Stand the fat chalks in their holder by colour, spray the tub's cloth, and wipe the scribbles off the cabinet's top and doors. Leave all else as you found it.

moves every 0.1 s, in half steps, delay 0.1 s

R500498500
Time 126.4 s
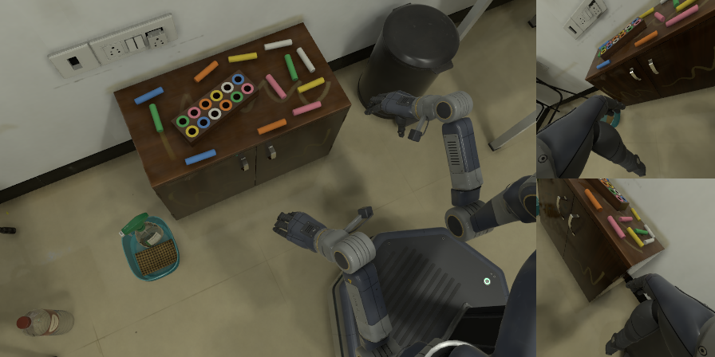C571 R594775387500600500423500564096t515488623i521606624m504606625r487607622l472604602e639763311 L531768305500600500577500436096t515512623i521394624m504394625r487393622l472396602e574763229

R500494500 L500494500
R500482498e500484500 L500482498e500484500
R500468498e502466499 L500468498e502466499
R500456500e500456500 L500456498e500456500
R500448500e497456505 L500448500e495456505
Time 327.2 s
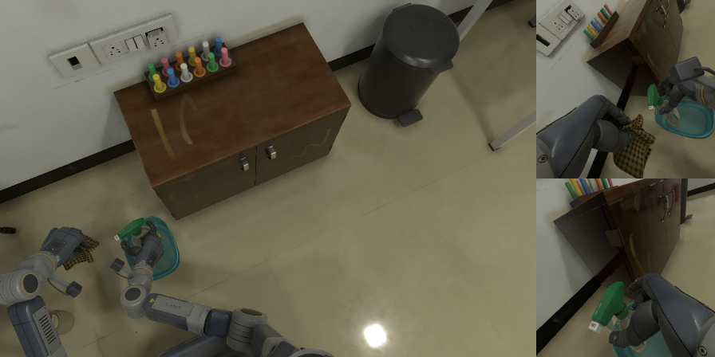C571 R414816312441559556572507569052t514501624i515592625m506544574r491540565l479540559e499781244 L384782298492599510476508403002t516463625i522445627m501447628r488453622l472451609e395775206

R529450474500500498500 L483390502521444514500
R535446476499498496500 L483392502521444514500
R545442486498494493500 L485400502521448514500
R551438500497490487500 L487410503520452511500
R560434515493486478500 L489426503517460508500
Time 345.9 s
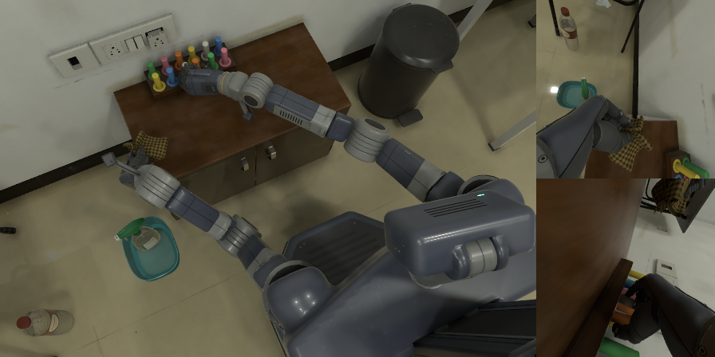C571 R456759417461541583410500457029t515516624i515578625m506544572r490540563l479540557e570740357 L427749350495548588564435540002t511463624i522447626m502445629r487451622l472451609e490770301

Rt501519497i502480496m500500497r500500497l500500498
Rt502519497m500500497r500500497l500500498
Rm500500497r500500497l500500498
Rm500500497r500500497l500501498
Rm500500497l500501498
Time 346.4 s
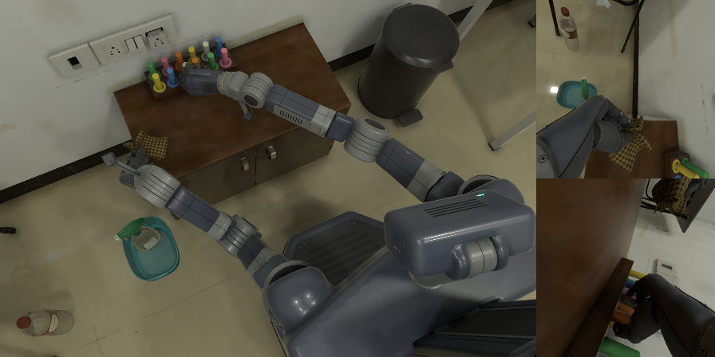C571 R456759417461541583410500457028t515517624i515576625m506544567r490540559l479540554e570740357 L427749350495548588564435540002t511463624i522447626m502445629r487451622l472451609e490770301

Rm500500497r500501498l500501498
Rm500500497l500501498
Rm500501498
Rr499501499
Rt501519497
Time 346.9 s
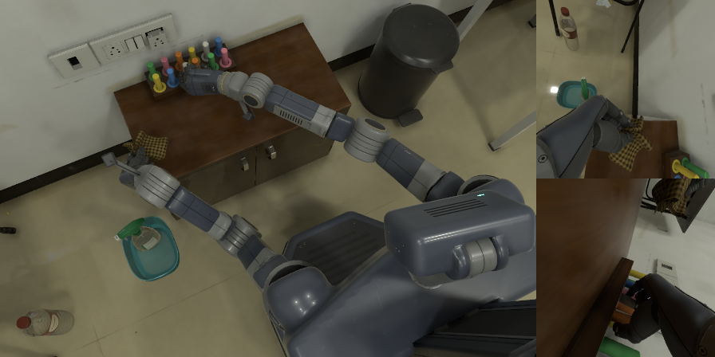C571 R456759417461541583410500457029t515517624i515576625m506545563r490541557l478542551e570740357 L427749350495548588564435540002t511463624i522447626m502445629r487451622l472451609e490770301

Rr499501499
Rr500502499
hold
hold
hold
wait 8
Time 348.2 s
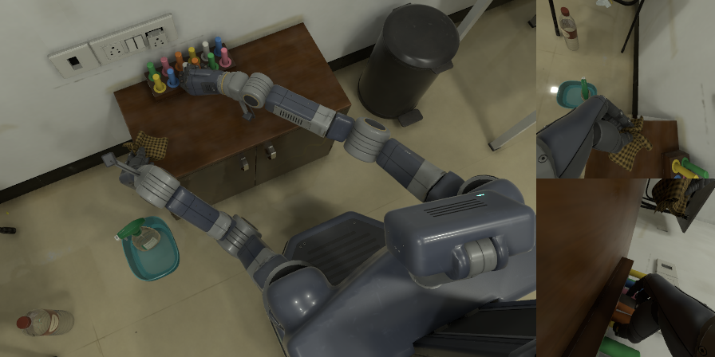C571 R456759417461541583410500457028t515517624i515576625m506545563r490543556l478542551e570740357 L427749350495548588564435540002t511463624i522447626m502445629r487451622l472451609e490770301

hold
hold
hold
hold
hold
hold
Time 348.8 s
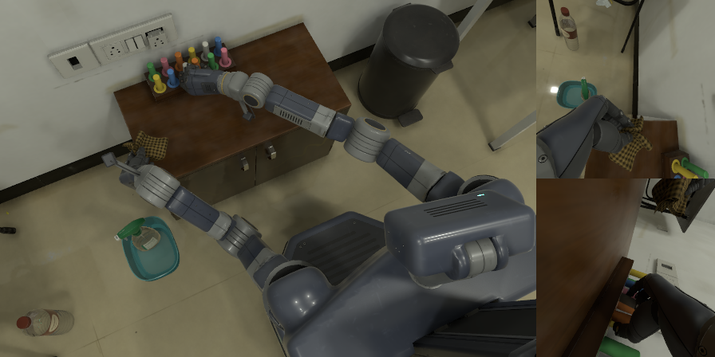C571 R456759417461541583410500457028t515517624i515576625m506545563r490543556l478542551e570740357 L427749350495548588564435540002t511463624i522447626m502445629r487451622l472451609e490770301

hold
hold
hold
Ri503482497
hold
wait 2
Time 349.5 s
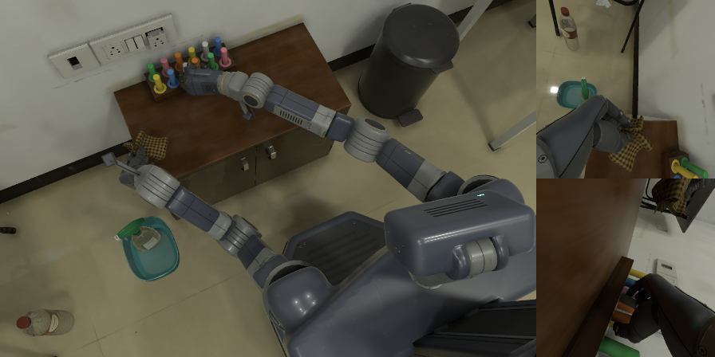C571 R456759417461541583410500457028t515517624i516576625m506545563r490543556l478542551e570740357 L427749350495548588564435540002t511463624i522447626m502445629r487451622l472451609e490770301

hold
hold
hold
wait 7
R500498500
hold
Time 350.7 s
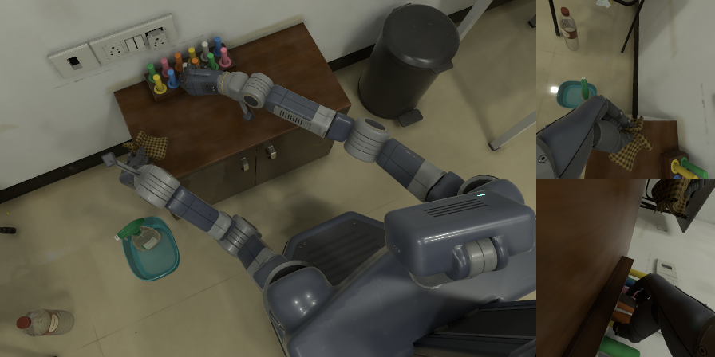C571 R456759417461541583410500457028t515517624i516575625m506545563r490543556l478542551e570740357 L427749350495548588564435540002t511463624i522447626m502445629r487451622l472451609e490770301

R503498497
R506498491
R512498484500496500500
R516498475498494500500
R520498470500492500500
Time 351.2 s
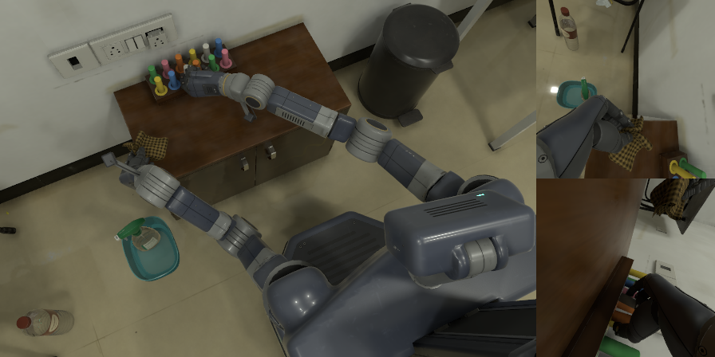C571 R457759414459541582411499455028t515517624i516575625m506545563r490543556l478542551e573743358 L427749350495548588564435540002t511463624i522447626m502445629r487451622l472451609e490770301

R523498466500490500500
R525498465500488500500
R526498463500488500500
R526498463500490500500
R528498464500490500500
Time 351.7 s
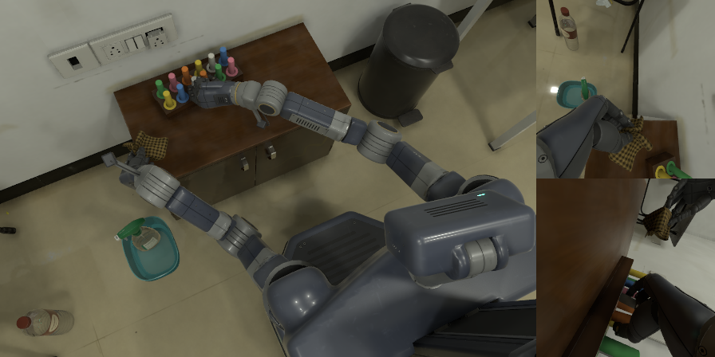C571 R464759404450540577416499446028t515517624i516575625m506545563r490543556l478542551e582751360 L427749350495548588564435540002t511463624i522447626m502445629r487451622l472451609e490770301

R528498464498490500500
R529498466499490498500
R529498466500490498500e533514506
R529500468500488500500
R529500468500488500500t501519496
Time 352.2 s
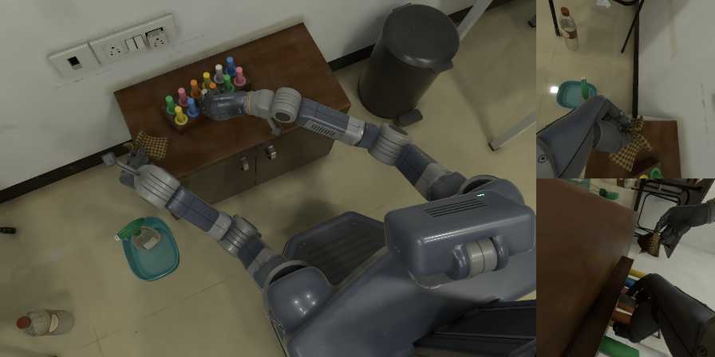C571 R470759396444541572421500439028t515517624i516575625m506545563r490543556l478542551e591756361 L427749350495548588564435540002t511463624i522447626m502445629r487451622l472451609e490770301

R530498470500490500500t502519496
R528498472500492500500
R522498479500494500500
R514500485500494500500t501514498i501487498
R508500492t500505500i500495500
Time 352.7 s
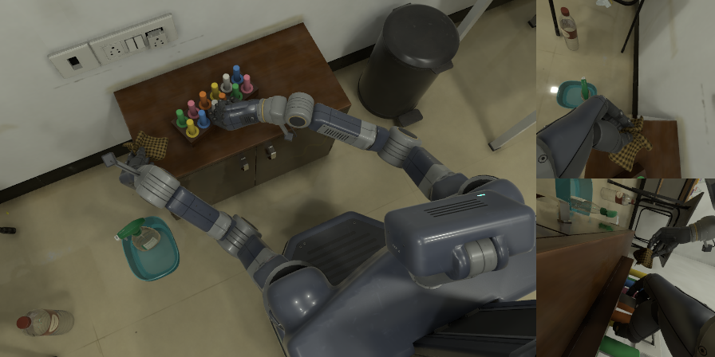C571 R476759389438540568426499433028t515517624i515576625m506545563r490543556l478542551e598760361 L427749350495548588564435540002t511463624i522447626m502445629r487451622l472451609e490770301

Rt500499500i500501500
R502498499t500498500i500502500
Rt501497500i501503500
Rt501497500i501503500
Rt500494500i500507500m500499505r500498504l500498504
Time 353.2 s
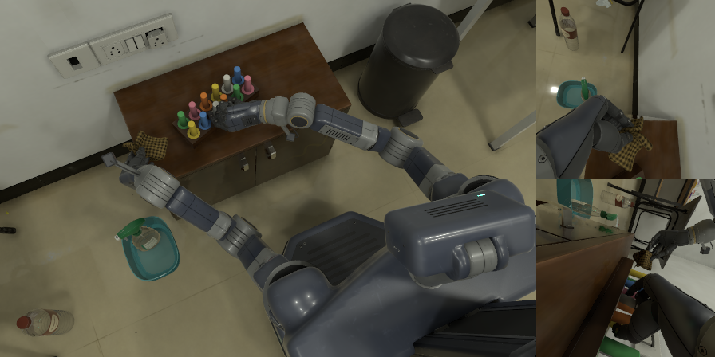C571 R477759389438541567426500433034t515513624i516580626m506545563r490543556l478542551e598760361 L427749350495548588564435540002t511463624i522447626m502445629r487451622l472451609e490770301

Rt500495500m500498507r500499503l500499503
Rm500499507r500498506l501498506
Rm500500506r500499504l501499504
Rr500500504l500500503
Rr500500502l500500502
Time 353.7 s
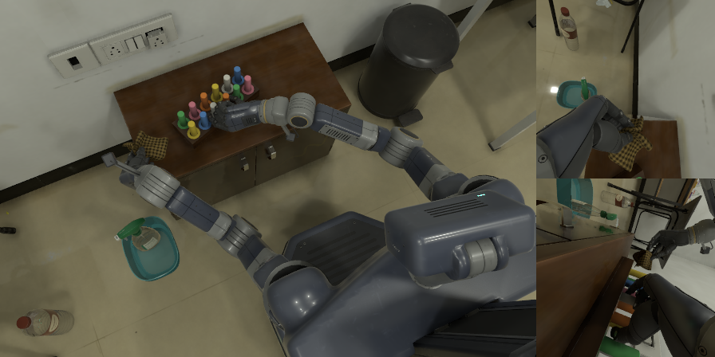C571 R477759389438541567426500433041t515508624i515586626m506543573r490541563l478539557e598760361 L427749350495548588564435540002t511463624i522447626m502445629r487451622l472451609e490770301

Rm500500501r500500502
R502498499r500500502
R503498497r500500502l501500501
R508498492r500499501
R514496487
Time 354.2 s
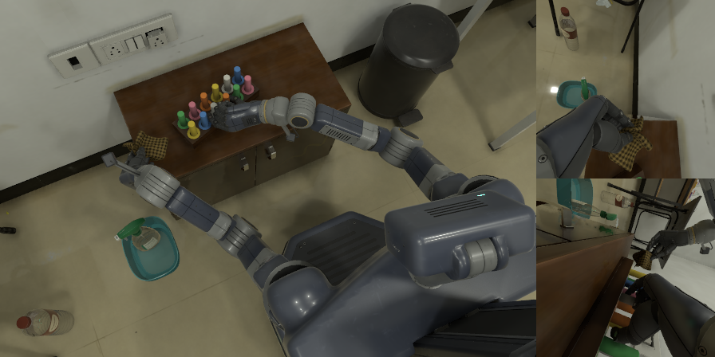C571 R477759388438540567426500433041t515508624i515586626m506543574r490541566l479539559e599760360 L427749350495548588564435540002t511463624i522447626m502445629r487451622l472451609e490770301

R519494482
R520494476
R520494478
R516494483
R514488487
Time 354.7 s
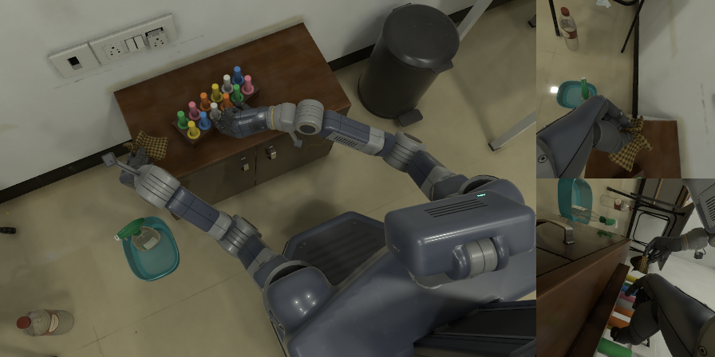C571 R482757383438540567426500433041t515508624i515586626m506543574r490540566l479539559e602763359 L427749350495548588564435540002t511463624i522447626m502445629r487451622l472451609e490770301

R515480489498502500500
R529478491494508501500
R545478493491512504500
R562486499486520507500
R579496505480526507500
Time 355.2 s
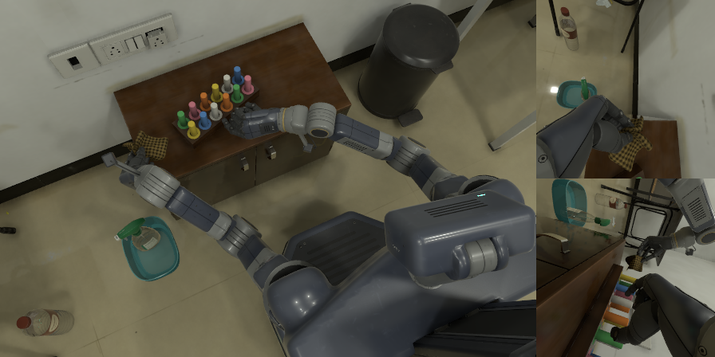C571 R492753381444544570420493440041t515508624i515586626m506543574r490540566l479539559e607768355 L427749350495548588564435540002t511463624i522447626m502445629r487451622l472451609e490770301

R591504508475532508500
R598508512475534510500t500499500
R599510514473536510500
R599512514473536508500i500501500
R599510514473536508500t500499500
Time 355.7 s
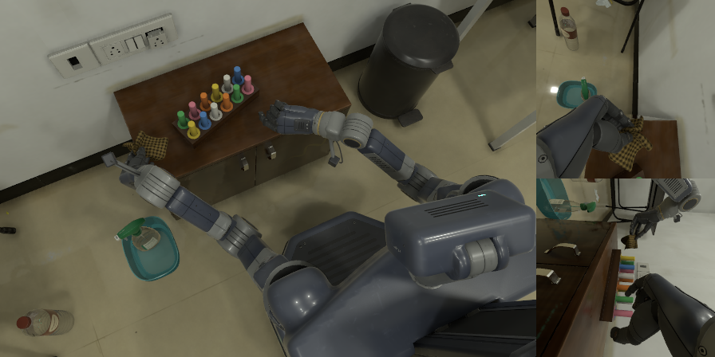C571 R522756385464559572407473475042t515507624i515586626m506543574r490540566l479539559e617781338 L427749350495548588564435540002t511463624i522447626m502445629r487451622l472451609e490770301

R601510515473536510500
R601512515473536510500
R599512516473536510500
R599512516473536510500
R601512517473536508500
